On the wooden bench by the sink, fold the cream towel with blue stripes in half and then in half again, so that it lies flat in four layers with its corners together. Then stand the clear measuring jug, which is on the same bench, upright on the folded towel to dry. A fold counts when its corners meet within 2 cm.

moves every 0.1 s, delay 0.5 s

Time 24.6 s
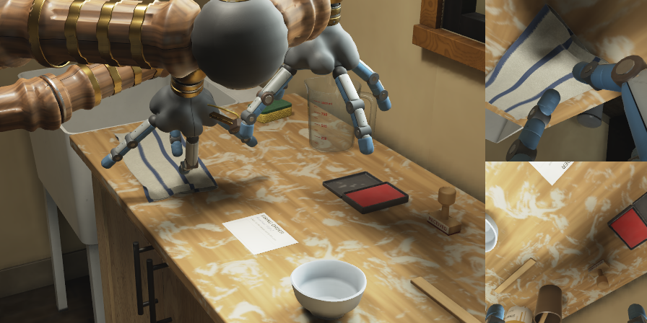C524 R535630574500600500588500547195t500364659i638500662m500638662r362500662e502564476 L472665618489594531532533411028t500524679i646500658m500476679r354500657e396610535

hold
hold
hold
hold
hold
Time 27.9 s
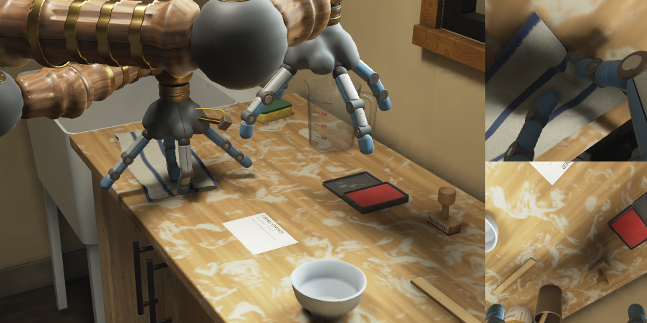C524 R535630574500600500588500547195t500364659i638500662m500638662r362500662e502564476 L470680623500600500534500406036t500528679i646500658m500473678r354500657e405607540

Lt500494500m500504501
Lt500495500m500498501
Lt500495500
Lt500494499
Lt500494500
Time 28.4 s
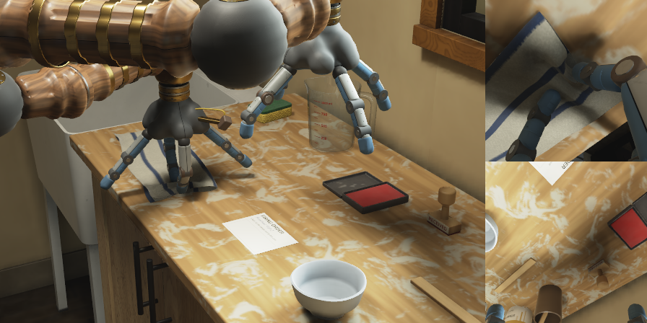C524 R535630574500600500588500547195t500364659i638500662m500638662r362500662e502564476 L470680623500600500534500406025t500522679i646500658m500477678r354500657e405607540

Lt500495500
Lt500495500
L498501501t500494500
Lt500494499
Lt500493500
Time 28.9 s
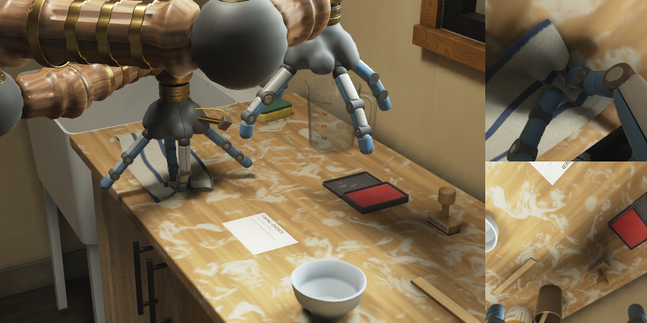C524 R535630574500600500588500547195t500364659i638500662m500638662r362500662e502564476 L470680622500600500534500406015t500514679i646500658m500479678r354500657e405607540

Lt500494498i499500500m500505498r501500501
L498502501t500490494i497500503m501514494r505500504
Lt500486489i493500506m500522488r507500506
L499501500t500487490i492500506m500521489r508500506
L499500500t500487491i491500507r508500506
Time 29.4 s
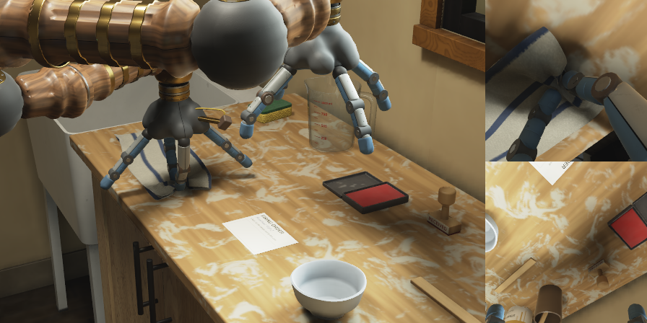C524 R535630574500600500588500547195t500364659i638500662m500638662r362500662e502564476 L470680622500600499534499406010t500507680i646500658m500478679r354500657e405607540

Li492500506r508500506
Li496500503r508500505
Lr508500505
Lr508500505
L498498501i499500500r508500505
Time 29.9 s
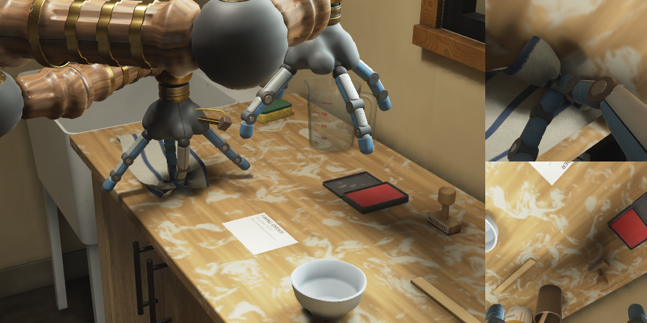C524 R535630574500600500588500547195t500364659i638500662m500638662r362500662e502564476 L470680623500600500534499406000t500502677i639500664m500482677r360500662e405607541

L497492505i499500500r508500505
L496483510r509500504
L494473516i496500502r507500503
L493468519i493500504r505500502
L495478513r503500501
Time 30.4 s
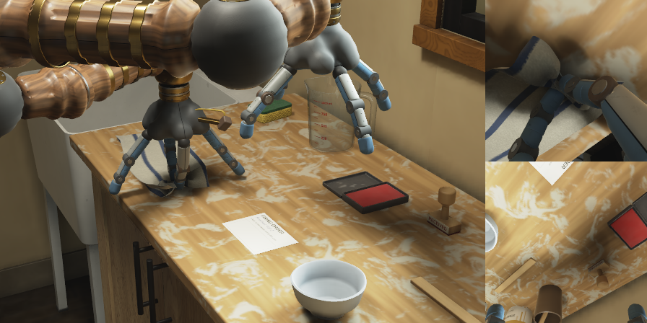C524 R535630574500600500588500547195t500364659i638500662m500638662r362500662e502564476 L470680622500600500534500406000t500503678i630500671m500483677r372500670e405607541

L498492505i494500503
hold
Li497500501
Li497500501
Li497500501
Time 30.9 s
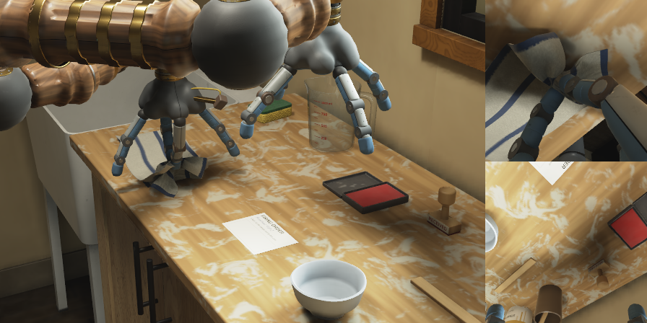C524 R535630574500600500588500547195t500364659i638500662m500638662r362500662e502564476 L468670628501600499534499406000t500503678i625500673m500483677r383500676e409603542

Li497500501
hold
L498498502
L495491511495500498500
L491483522489499496500e533478519
L488479532485499496500e549459530
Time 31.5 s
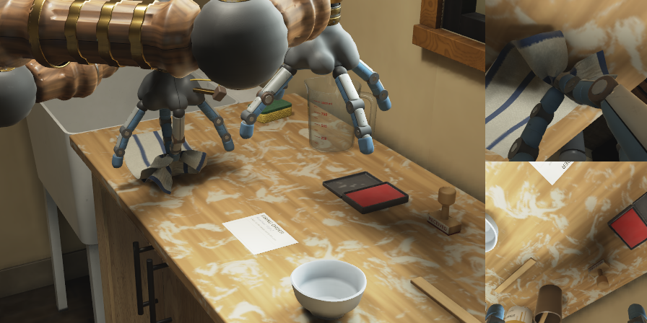C524 R535630574500600500588500547195t500364659i638500662m500638662r362500662e502564476 L467668629500600499534499406000t500503678i616500677m500483677r385500677e410603543

L486481537483499496500e557445541
L486489540483500495500e556451552
L485497541484500495500e549474561
L485507543485500496500e542497568
L485516545486499496500e536509574
L485522545486499496500e529516575
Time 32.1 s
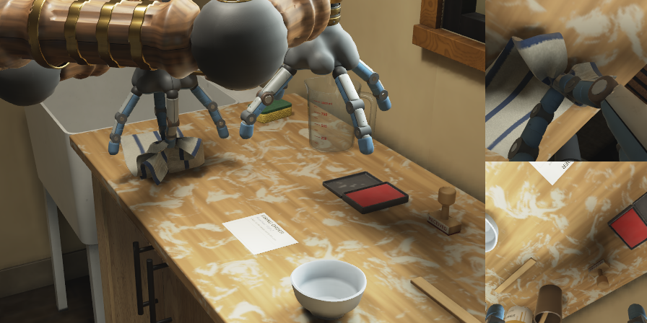C524 R535630574500600500588500547195t500364659i638500662m500638662r362500662e502564476 L464662637505599486534485407000t500503678i615500677m500483677r385500677e422593550

L486523544487500496500e522516576
L486523542488500496500e518501577
L487521538489500496500e514485579
L489516531492500497500e508481569
L492512523494500498500e503485552
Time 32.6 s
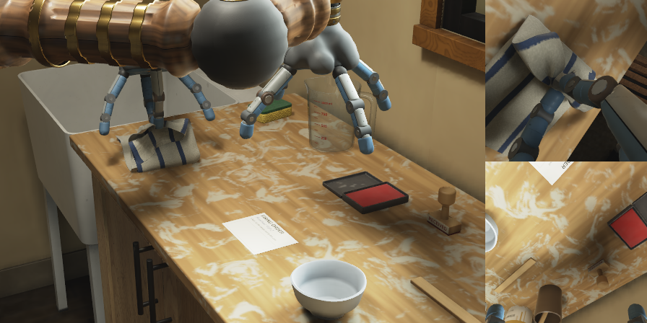C524 R535630574500600500588500547195t500364659i638500662m500638662r362500662e502564475 L456663659515589458531455416000t500503678i615500677m500483677r385500677e446582586

L495506513e500493530
Le500496509
hold
hold
L499499501
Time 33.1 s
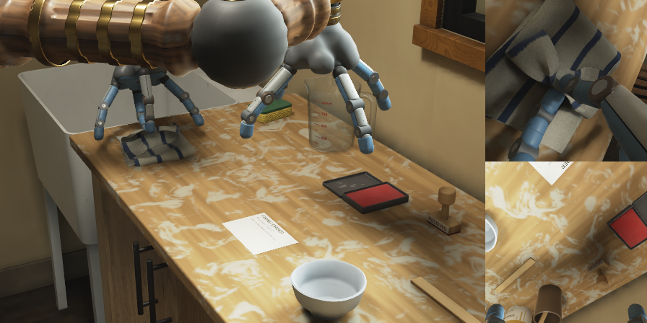C524 R535630574500600500588500547195t500364659i638500662m500638662r362500662e501564475 L449673678522577440527436428000t500503678i615500677m500483677r385500677e453580628

hold
hold
L499500501
hold
hold
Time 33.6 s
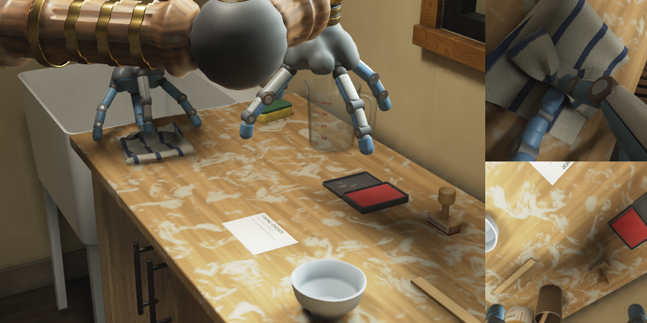C524 R535630574500600500588500547195t500364659i638500662m500638662r362500662e501564475 L448676682523575438526434430000t500503678i615500677m500483677r385500677e453577635

hold
L498499501e500497505
L498498502t500492494i506500497m500514493r494500498e500493509
L498497503t500506499i519500490m500504498r485500492e500490510
L498497502t500514500i520500489m500495502r477500487e500488509
L498497502t500519502i521500486m500491503r479500487e500489508
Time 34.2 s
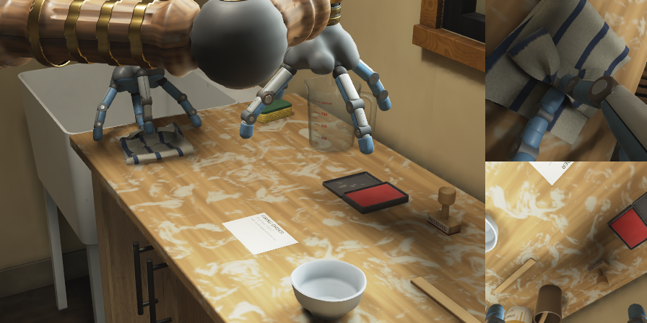C524 R535630574500600500588500547195t500364659i638500662m500638662r362500662e501564475 L448676682523575438526434430000t500503678i615500677m500483677r385500677e453578635

L498496503500500500500t500517501i514500489r485500489e501489511
L497491508t500509501i511500491r490500492e499484515
L495484513m500498500
L494478513503500501500
L494478508507500502500t500499500e501484486
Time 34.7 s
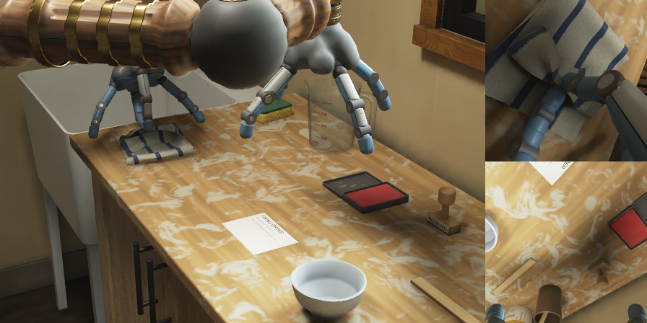C524 R535630574500600500588500547195t500364659i638500662m500638662r362500662e501564475 L448675683523575438526433430004t500509677i630500670m500485676r372500671e453573638

L496478502512500504500
L497481497516500505500
L498484494517500505500
L499485494516500505500
L499491497510501503500
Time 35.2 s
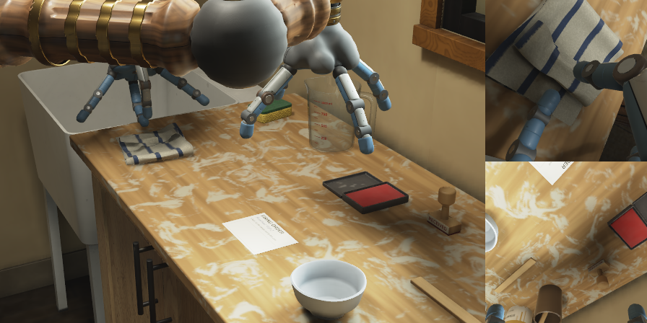C524 R535631574500600500588500547195t500364659i638500662m500638662r362500662e501564475 L446669688522576439526435429029t500525679i646500658m500476679r355500659e452565642

hold
L498501501
hold
hold
hold
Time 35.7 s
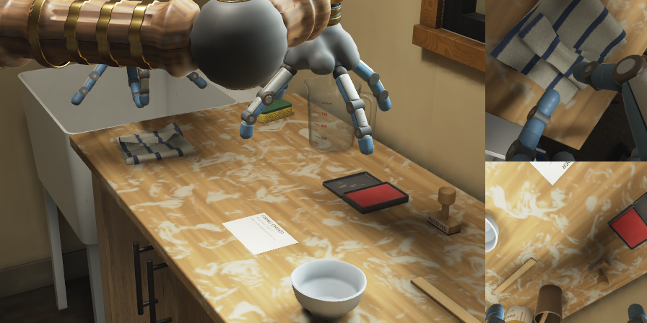C524 R535630574500600500588500547195t500364659i638500662m500638662r362500662e501564475 L445659687515591462532459415028t500524679i646500658m500476679r354500658e453557619

hold
L499499498
hold
L498499500
hold
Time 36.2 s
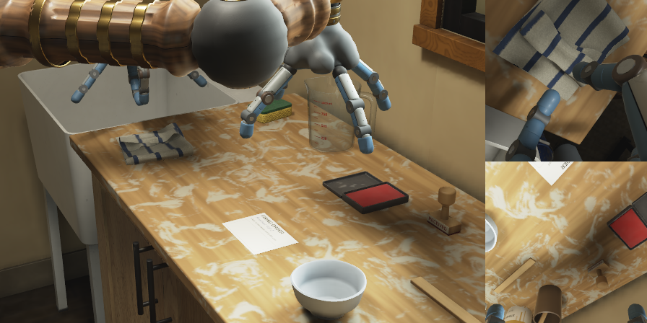C524 R535630574500600500588500547195t500364659i638500662m500638662r362500662e502564475 L445659687514592464532462413028t500524679i646500658m500476679r354500658e453557616

hold
L501500497502507499500t500503500m500497500e499499495
L503501493504514498500t500508500m500492500
L504501491505517498500
L503501492505518498500
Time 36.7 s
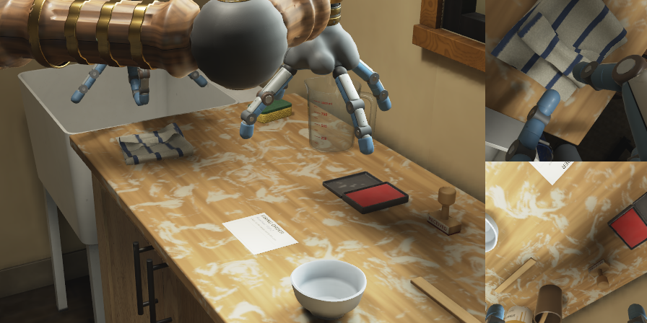C524 R535630574500600500588500547195t500364659i638500662m500638662r362500662e501564475 L445658686513592464532462413028t500524679i646500658m500476679r354500658e453557616

L503501492505518498500
L503502493504517498500
L503502493504517498500e497504484
L503501492505517498500e495503481
L503501492505517498500e495505482
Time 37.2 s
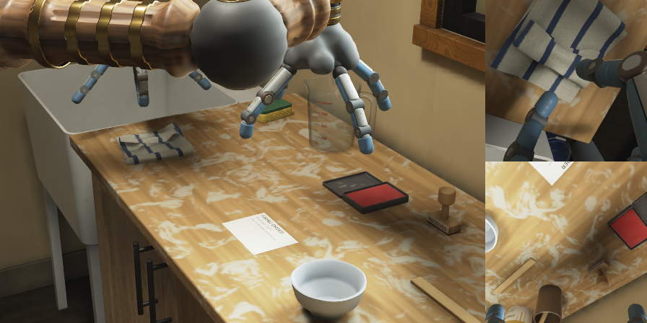C524 R535630574500600500588500547195t500364659i638500662m500638662r362500662e501564475 L446659684509594467515466407040t500530679i646500658m500470678r354500658e452558610

R498499500 L503502492505517498500e494507480
L504501492504518497500
L502503493504518498500
L502501494505517498500
L502503493505517498500
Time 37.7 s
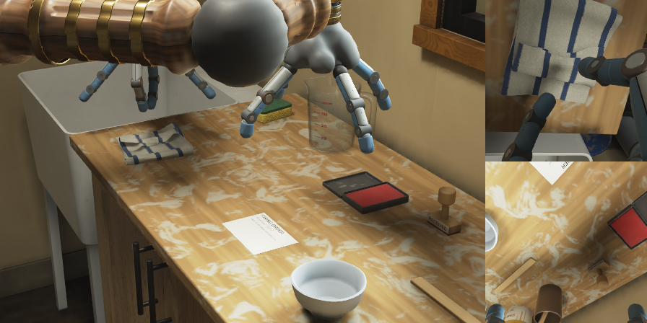C524 R535630574500600500588500547195t500364659i638500662m500638662r362500662e502564475 L449660680502596474482475405044t500531679i646500658m500468679r354500658e451560599

L502502494505517498500
L502503494504517498500e494505484
L502505493504517498500
L502507492505517497500
L502513488505517497500
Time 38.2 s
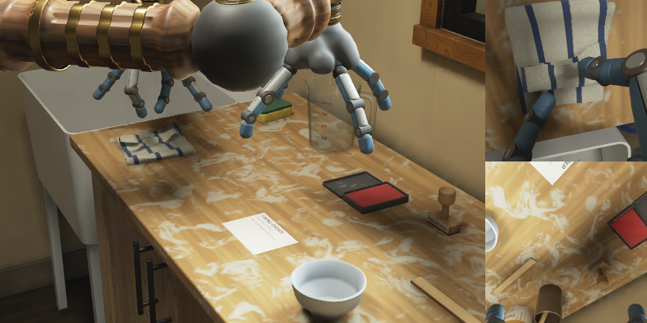C524 R535630574500600500588500547195t500364659i638500662m500638662r362500662e501564475 L451661676498598482450484415044t500531679i646500658m500468679r354500658e448563588

L504516485504517498500
L503520486504517498500e488517480
L502521490504516498500e489516482
L500520497503510498500e495515494
L497516506
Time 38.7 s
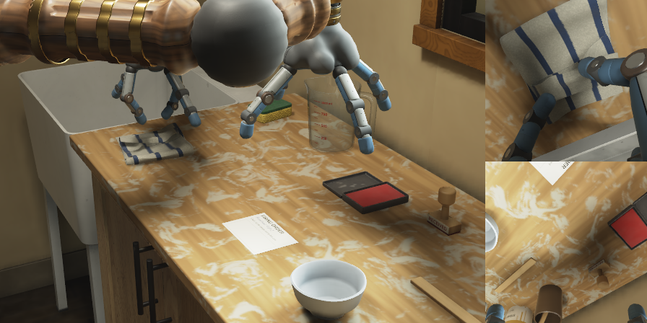C524 R535631574500600500588500547195t500364659i638500662m500638662r362500662e502563475 L453664672498600492424493435044t500531679i646500658m500468679r354500658e444567578

L495511514
L494507518
L493503519
L492500520
L492497521
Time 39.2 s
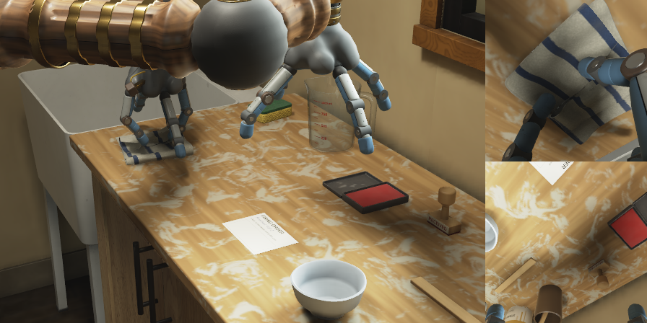C524 R535630574500600500588500547195t500364659i638500662m500638662r362500662e502564475 L455675667499600500409500459044t500531679i646500658m500468679r354500658e438576568

L493496520e509501518
L493497520e509501519
L493497520e508502518
L493498521e508503519
L493499521e508502519
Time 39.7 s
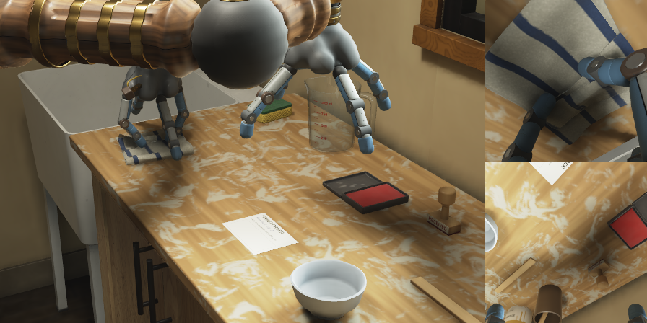C524 R535630574500600500588500547195t500364659i638500662m500638662r362500662e502564475 L452678676500600500409500459044t500531679i646500658m500468679r354500658e442580576

L492500520
L493499520
L492499521
L492499521
L493494520
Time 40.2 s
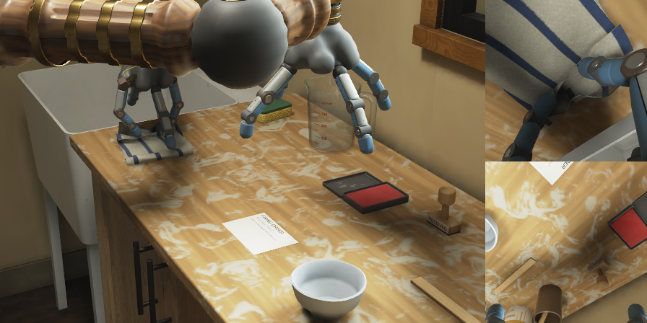C524 R535630574500600500588500547195t500364659i638500662m500638662r362500662e502564475 L449677687500600500409500459044t500531679i646500658m500468679r354500658e446581586

L494487519
L494478520e506490517
L493472520e506486519
L493469519e506483518
L493470517
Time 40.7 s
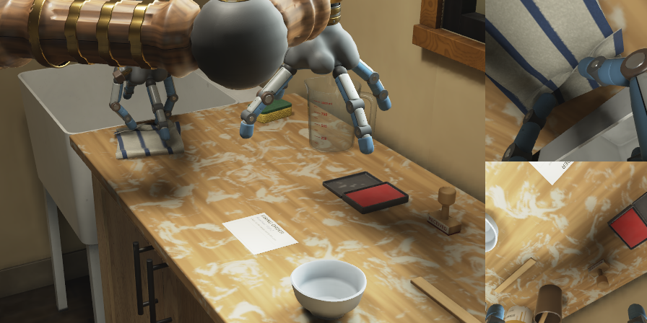C524 R535630574500600500588500547195t500364659i638500662m500638662r362500662e501564475 L444677698500600500409500459044t500531679i646500658m500468679r354500658e449583596

L495481511
L498493504
hold
hold
hold
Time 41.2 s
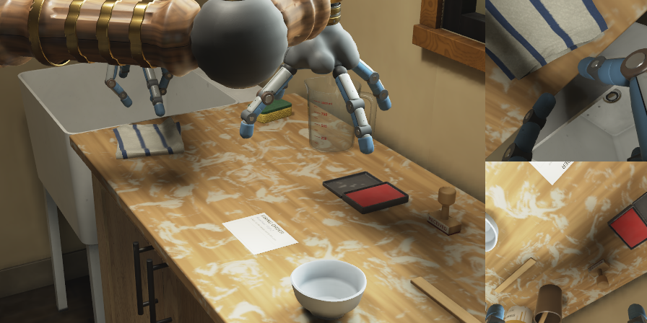C524 R535630574500600500588500547195t500364659i638500662m500638662r362500662e501564475 L441666707500600500409500459044t500531679i646500658m500468679r354500658e452576606

hold
L498500501
L498501502
hold
hold
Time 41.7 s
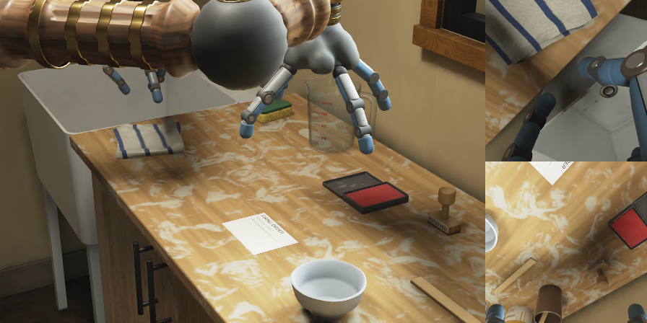C524 R535630574500600500588500547195t500364659i638500662m500638662r362500662e501564475 L440660711500600500409500459044t500531679i646500658m500468679r354500658e452574608

L499499500
hold
L499500499500496500500t500494500m500505500
L500502497499489500500t500489500m500510500
L501503496499484501500t500497499i499500501m500504499
L502503496499482501500t500493496i495500504m500511495r503500502
L501503495499482500500t500497500i501500500m500503500r500500499e500496500
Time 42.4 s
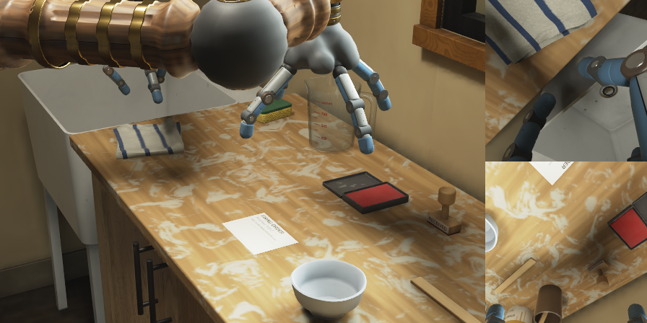C524 R535630574500600500588500547195t500364659i638500662m500638662r362500662e501564475 L440660711500600500409500459044t500531679i646500658m500468679r354500658e452575609

L501503495499483500500t500498501r499500499
L501503496499483500500t500500502
L501504496499483500500t500499499i501500499m500502499r499500500
L502503496499483500500t500492496i495500504m500511494r506500505
L501503495499483500500t500499500i501500500m500502500r501500501
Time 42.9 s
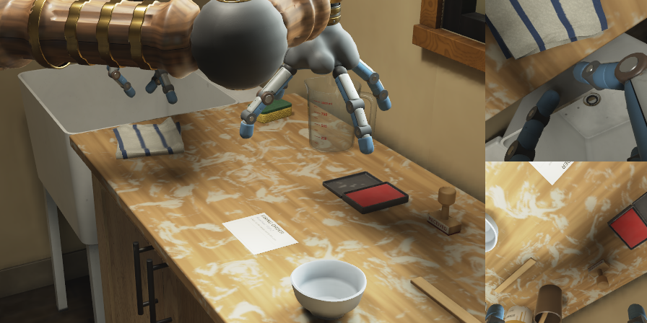C524 R535630574500600500588500547195t500364659i638500662m500638662r362500662e501564475 L441662709499600499422498437026t500523677i643500660m500477676r356500659e452575608

L501503495499482501500t500496498i497500503m500507497r502500501e500498499
L501503496499482501500t500493496i494500505m500511494r501500501e500498499
L501503496499483500500t500503502i501500499m500497502r496500496e500499499
L501503496499483500500t500501501i501500499m500499501r495500496e500499499
L501503496499483500500t500499500i496500503m500502500r499500499e500499499
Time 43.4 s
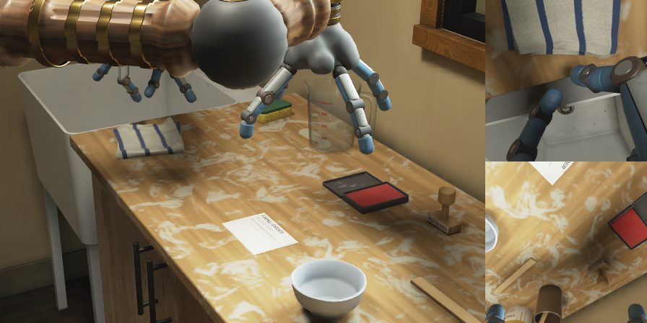C524 R535630574500600500588500547195t500364659i638500662m500638662r362500662e501564475 L443664706499600497447497415015t500518676i644500659m500483676r358500661e452573607

L501503496499483500500t500503502i503500497m500494503r495500496e500499499
L501504496499483500500e500500499
L501503497499483500500m500492504e501498501
L501505496499484500500
L501510494499487500500
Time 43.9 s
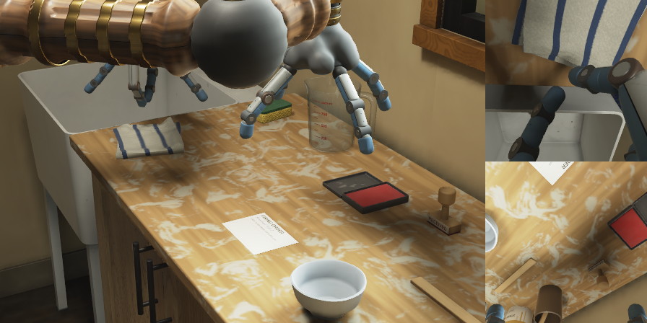C524 R535630574500600500588500547195t500364659i638500662m500638662r362500662e501563475 L444665703499600495479495402013t500518677i643500660m500485676r358500661e452572606

L501517494499491500500
L499525496
L499524499e499515501
L498519500e499511501
L499511500e500506502
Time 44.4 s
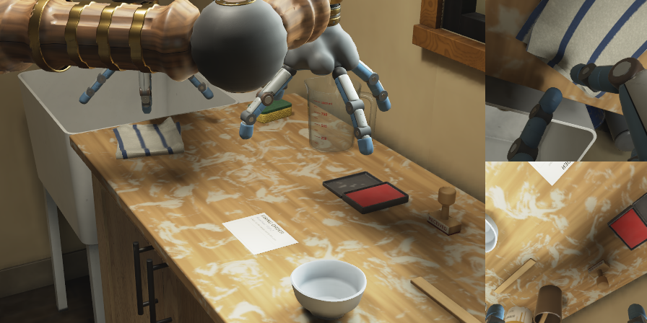C524 R535630574500600500588500547195t500364659i638500662m500638662r362500662e501565475 L446668701501600493511493401021t500520679i646500657m500479679r355500658e452571605

L498505500500500500500e500504500
L499501500e500502499
Lt500501500e500502500
hold
hold
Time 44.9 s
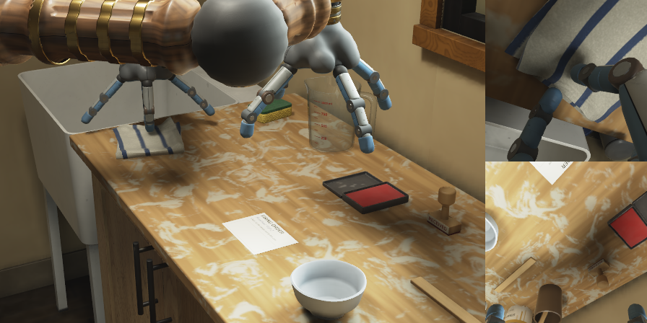C524 R535630574500600500588500547195t500364659i638500662m500638662r362500662e501563475 L446680699501600493516493402021t500520679i646500657m500480679r354500658e452577605

Lt500502501m501498501
L498501500t500497501m501503501
L498501499t500496501
L499501498m500503501
L499502498t500495500m500504500
L499502498t500494500m500505500
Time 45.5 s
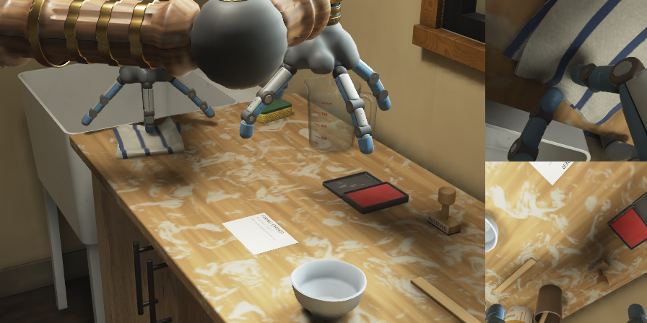C524 R535630574500600500588500547195t500364659i638500662m500638662r362500662e501564475 L446680699501600493516493402020t500520678i646500657m500480678r354500658e452578605

L499502498m500505500
L499502498t500501500m500505500
L499502498m500506499
L499502498t500495497i499500501m499506496
L499501499t500488495i496500503m500513492r504500504
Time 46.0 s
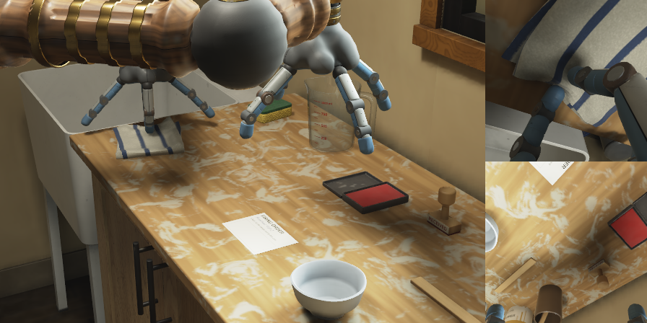C524 R535630574500600500588500547195t500364659i638500662m500638662r362500662e501564475 L446680698501600493516493402011t500515679i646500657m500484679r354500658e452578605

Lt500483492i493500506m500519487r507500506
Lt500486492i492500506m499520487r508500506
L498501500i492500506r508500506
Li492500506r508500506
Lt500487492i492500505r508500505
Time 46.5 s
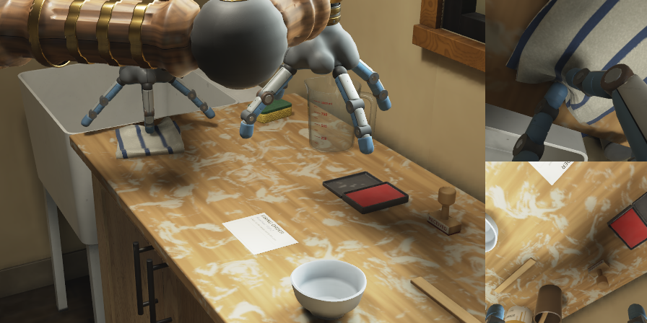C524 R535630574500600500588500547195t500364659i638500662m500638662r362500662e502564475 L447680697501600493516493402003t500512678i646500657m500489678r355500658e451578604

Li492500505r508500505
Li492500505r508500505
Li493500504r508500505
Li494500504r509500505
L499496498i494500504
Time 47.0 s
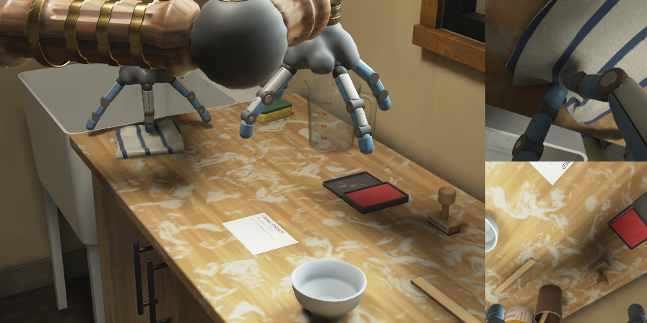C524 R535630574500600500588500547195t500364659i638500662m500638662r362500662e501564475 L447680697501600493516493402000t500509678i634500666m501489678r366500667e451578603

L499488492i494500503r505500502
L500478486i493500504r504500502
L501467479i494500503r504500502
L501470481r503500501e495480481
L500485491
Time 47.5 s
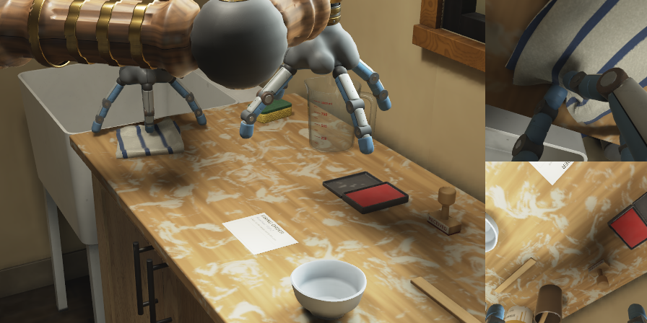C524 R535630574500600500588500547195t500364659i638500662m500638662r362500662e501564475 L447680697501600493516493402000t500509678i624500672m501489678r378500675e451578603

hold
L499501502
hold
hold
hold
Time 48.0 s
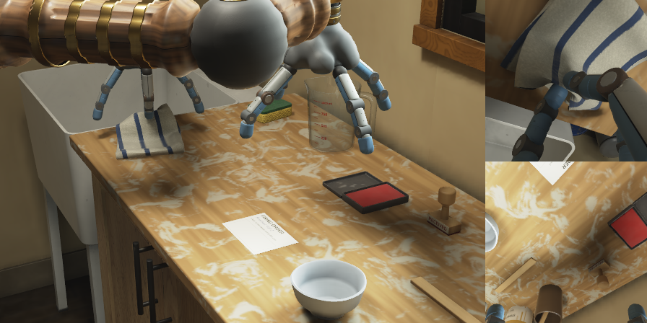C524 R535630574500600500588500547195t500364659i638500662m500638662r362500662e501564475 L448667688501600493516493402000t500509678i616500677m501489678r384500677e449570594

L499498500
hold
hold
L498500500
hold
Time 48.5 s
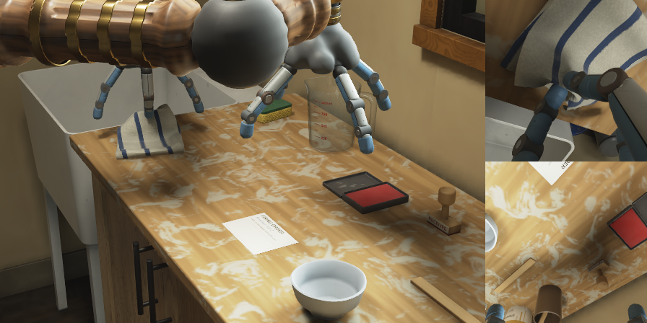C524 R535630574500600500588500547195t500364659i638500662m500638662r362500662e502564475 L448667689501600493516493402000t500509678i616500677m501489678r385500677e449569593

hold
L500490491501500500500
L502480480503500500500
L503473471504500500500
L502471467504500500500e481482461
